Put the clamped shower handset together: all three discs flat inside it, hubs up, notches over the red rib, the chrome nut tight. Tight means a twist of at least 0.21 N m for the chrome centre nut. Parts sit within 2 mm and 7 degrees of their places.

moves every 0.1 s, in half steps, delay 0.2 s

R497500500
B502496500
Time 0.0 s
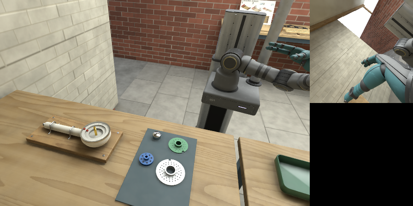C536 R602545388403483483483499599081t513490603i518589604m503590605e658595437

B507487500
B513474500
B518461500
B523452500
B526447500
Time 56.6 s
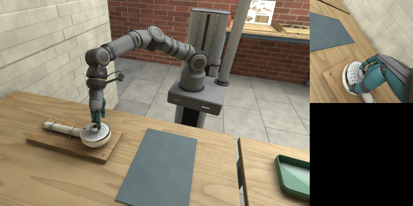C536 R458605368500600500497500400034t513508605i515571606m506537562e501560458

R473500514i498498500
R478500520i498494500
R482500524i498491501
R491500526i499488501
R502498525i500485502
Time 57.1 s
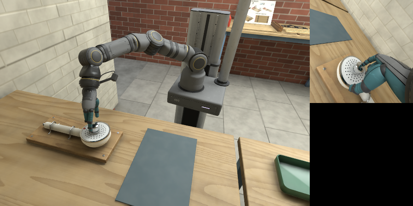C536 R452606370500600500497500400039t513508605i513582604m506537562e500563456

R513498519i502485501
R524498509i503488501
R528500500i503493500e500490521
R533502491i502498500
R533502483i502503500
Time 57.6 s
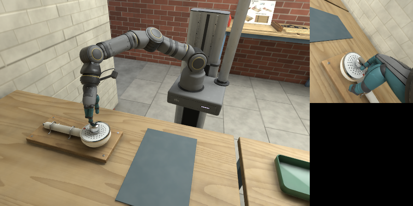C536 R452605375499600500496500400031t513508605i511566605m506537562e500561461

R528502476i501507501
R519502471i500511501
R510502469i500513501
R498502475i499515501
R487502478i498517500
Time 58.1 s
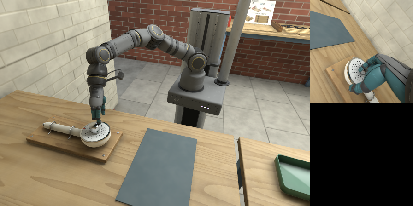C536 R458605372500600500497500400028t513508605i514559605m506537562e501559462

R476502488i498515499
R471502497
R472502508i497504499
R474500515i498499500
R478498520i498495501
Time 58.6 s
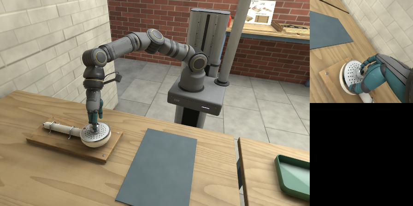C536 R455606368500600500497500400037t513508605i514578605m506537562e501562456

R482498524i499491501
R491500526i500488502
R501500524i501485502
R514500517i503485502
R524500509i503487501
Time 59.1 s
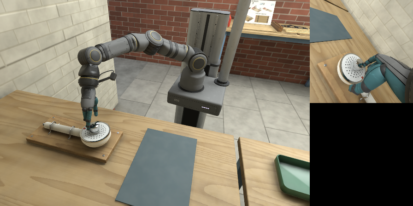C536 R450606372499600500497500400039t513508605i510581604m506537562e500563458

R531500500i503492500
R533500491
R533502483i502502500
R528502476i501507500
R520502473i501510500
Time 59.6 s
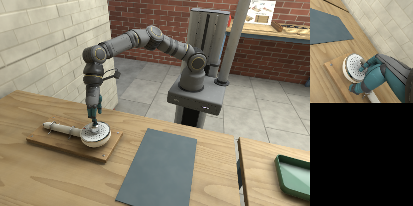C536 R454605375499600500496500400028t513508605i513560605m506537562e500560463

R512502471i500513501
R498502475i499515501
R487502478i499516500
R482500485i498511499
R481500489
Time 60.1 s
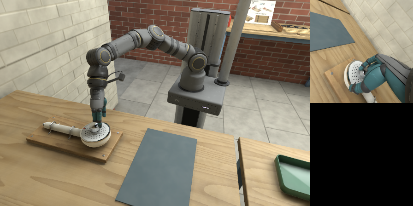C536 R459606370500600500497500400031t513508605i515567606m506537562e501559460

R484500484
R488500480i499496501
R494500482i499494501
R498500490i500494501
Ri500496500
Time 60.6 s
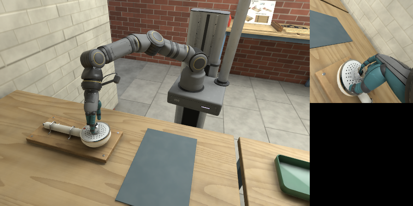C536 R455606366500600500497500400037t513508605i513577605m506537562e501564453

hold
hold
R498498512
R495496522
R490496528
R484498528
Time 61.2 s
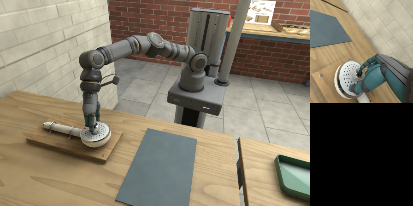C536 R454606365500600500497500400033t513508605i513571605m506537562e501564452

R483500530i500495500
R481500531i500491501
R490500531i501487501
R502498525i502484501
R516498519i503485501
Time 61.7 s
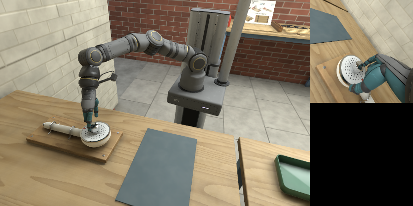C536 R451606370500600500497500400038t513508605i511581604m506537562e500563456

R524500509i503489500
R528500500e500490521
R529502493i502501500
R528500485i501505500
R524502478i501508501
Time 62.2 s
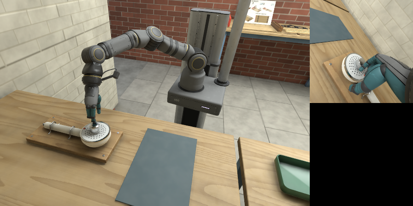C536 R453606375499600500496500400028t513508605i513561605m506537562e500560462

R518502473i500510501
R508502472i499513501
R497502476i499514500
R485502480i499515500
R478502489i498511499
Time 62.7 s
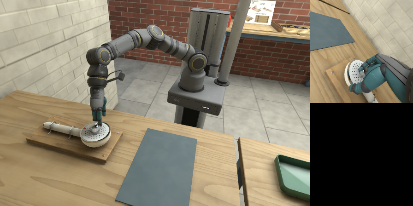C536 R459605371500600500497500400029t513508605i515562605m506537562e501559461

R473500498
R472500508i498501499
R472500515i498498500
R475500521i498494500
R481500526i498490501
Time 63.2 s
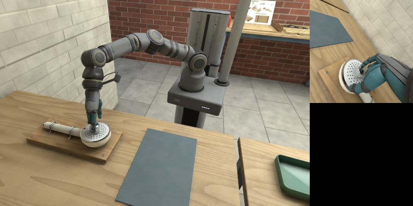C536 R455606368500600500497500400038t513508605i514580604m506537562e500563456

R491498526i499487501
R502498525i501485501
R514498517i503485501
R524500512i503487501
R528500500
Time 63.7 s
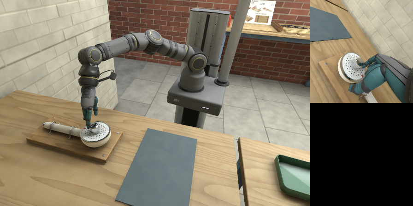C536 R450606373499600500496500400036t513508605i510576604m506537562e500563459

R532502493
R530500483i501503501
R528502476i501507501
R519502471i501510501
R509502471i500513500
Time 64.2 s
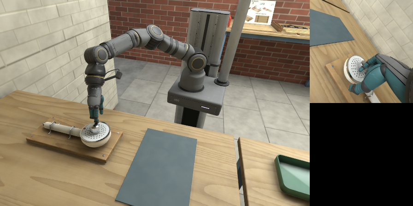C536 R456606374499600500496500400028t513508605i513559605m506537562e500559463

R498502475i499514500
R487502481i499516500
R478502489i498512499
R473500498i498508499
R471500507i498503499
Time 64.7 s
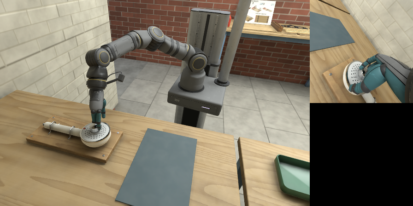C536 R458606369500600500497500400033t513508605i515570606m506537562e501560458

R472500515i498499500
R475500521i498495501
R481498526i498491501
R491500526i499487501
R502500525i501484502
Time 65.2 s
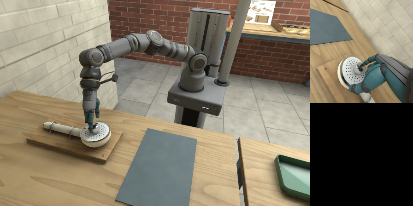C536 R452606370500600500497500400040t513508605i513583604m506537562e500563456

R513498519i503484502
R525498511i503486501
R530500499i503492500
R533502491
R530502483i501502500
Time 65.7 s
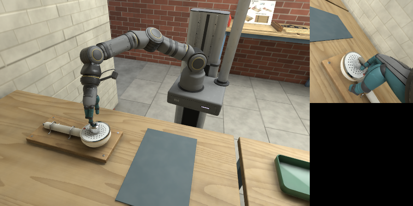C536 R452606375499600500496500400031t513508605i511566605m506537562e500561461

R528500476i501506501e501500496
R519500471i500509501e500506487
R512502471i500513501
R498502475i499514500
R488502480i498516500
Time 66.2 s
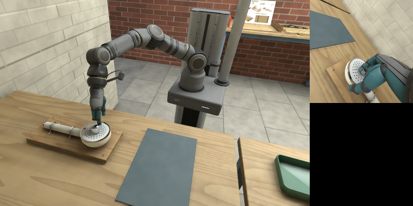C536 R458606372500600500497500400028t513508605i514559605m506537562e501559462

R478502489i498512499
R473500498
R471500507i498502499
R474500515i498498500
R476498522i498494500
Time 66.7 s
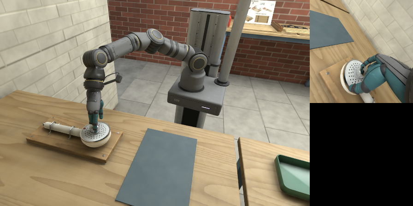C536 R456606368500600500497500400037t513508605i514578605m506537562e500562457

R481500526i499491501
R491498526i500487502
R499500526i501485502
R495500519i503485502
R487500510i503487501
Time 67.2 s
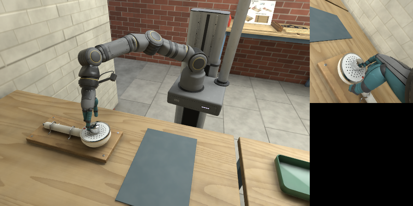C536 R450606372500600500496500400038t513508605i510580604m506537562e500563458

R480498486i502494500
R486500464i501502500
R500500450i500505500
R517500449
R533500457i500503500
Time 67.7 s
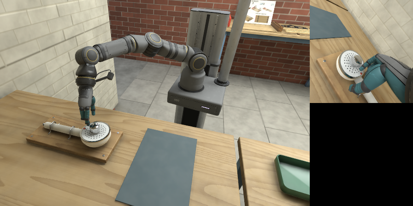C536 R448606372500600500497500400030t513508605i513565605m506537562e500566454

R541500469
R533500483
hold
hold
hold
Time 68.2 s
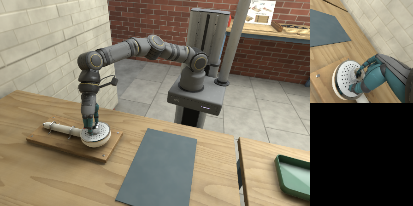C536 R454607363500600500497500400033t513508605i513570606m506537562e502566449

R498498512
R496496520
R497496526
R496496523
R492498522
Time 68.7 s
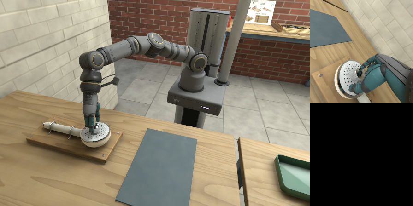C536 R454606365499600500497500400033t513508605i513570606m506537562e501565452

R487500525
R481500529i500494500
R483500530i500490500
R491500529i500486501
R502500528i502484501
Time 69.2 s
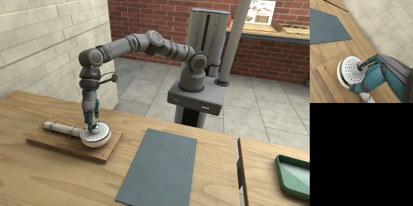C536 R452606370500600500497500400039t513508605i512581604m506537562e500563456

R515498520i503484501
R522498511i504488500
R528500500
R529502496i502500500e500492518
R526502509i500504500e500490528
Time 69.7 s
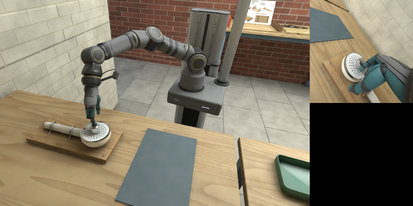C536 R453606375500600500496500400029t513508605i513562605m506537562e500561461

R522502521i500507501e502486535
R526500506i499508501e506482521
R535498474i499506500
R525498445i499504500
R503500434
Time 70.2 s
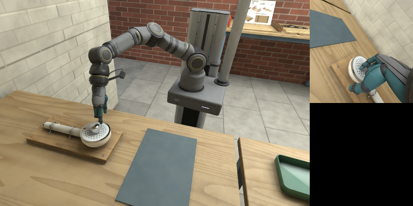C536 R460606375499600500497500400032t513508605i513568606m506537562e501557466

R471500441
R452502454
R460502477
R479502490
hold
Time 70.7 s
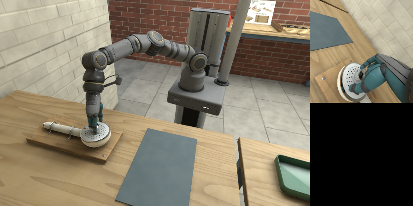C536 R456606364500600500497500400033t513508605i513570606m506537562e501563453

hold
hold
R497498510498500499500
R496496520
R498496524
R499496523
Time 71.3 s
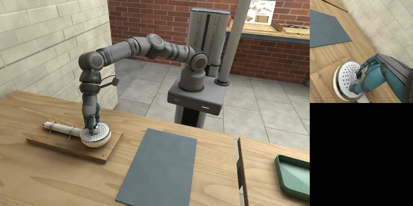C536 R454607365500600500497500400033t513508605i513570606m506537562e501565452

R492498522
R487498525
R481500529i500494500
R484500531i500490500
R491498529i500486501
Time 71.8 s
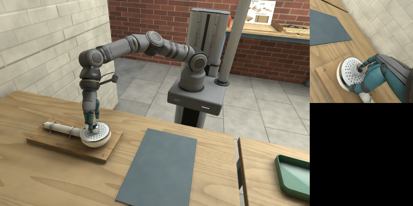C536 R453606369500600499497499400038t513508605i513579605m506537562e500564455

R501498527i502483501
R516498519i503485501
R522500511i503492500
R527500499
R528502495i501502500
